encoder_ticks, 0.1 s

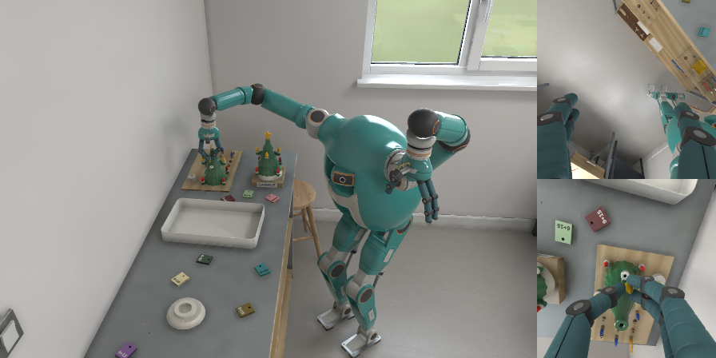R joints 89 95 -57 92 100 -96 48, 484 -458 158, 3 -2 -100, 89 -46 4, 1, tips 0 -9 146, 12 9 147, -12 9 147. L joints 18 143 4 57 -43 115 -103, 358 513 434, 0 0 -100, 0 -100 0, 126, tips 0 75 145, 12 -74 147, -12 -74 147. Torso joints 429. Base. Camera 1214 1164 1180, -45 -71 -55, -84 55 -3
3059,3130,1399,3089,3183,952,2594,1,0,-9,146,12,9,147,-12,9,147,2254,3678,2095,2696,1562,3358,876,126,0,75,145,12,-74,147,-12,-74,147,429,0,0,2048

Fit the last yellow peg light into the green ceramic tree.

3054,3131,1398,3093,3183,958,2595,0,0,-6,144,12,6,146,-12,6,146,2254,3678,2095,2696,1562,3358,876,126,0,75,145,12,-74,147,-12,-74,147,429,0,0,2048
